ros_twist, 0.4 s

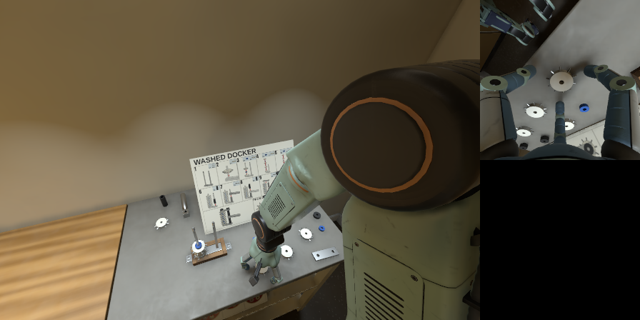R 268 37 887, -1 0 -100, 96 28 0, 84, tips 0 -50 146, 43 25 147, -43 25 146. Base. Camera 53 184 1534, 74 -24 -63, -30 -95 0

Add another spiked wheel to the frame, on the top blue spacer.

twist: {linear: {x: 0.000, y: -0.001, z: -0.055}, angular: {x: 0.00, y: 0.00, z: 0.00}}
gripper: {position: 0.043}
thumb: {thumb_x: 0.000, thumb_y: 0.044, thumb_z: -0.034}
index: {index_x: -0.036, index_y: -0.022, index_z: -0.032}
middle: {middle_x: 0.038, middle_y: -0.021, middle_z: -0.032}
cmd_vel: {linear: {x: 0.000, y: 0.000}, angular: {z: 0.000}}
